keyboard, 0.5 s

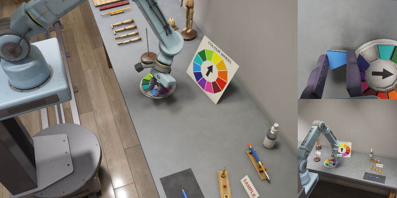R -46 853 806, -40 88 -28, -57 0 82, 29. Camera 1576, -5 75 66, 100 7 0

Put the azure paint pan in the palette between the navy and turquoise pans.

> a1 f3 w18 e21 x5
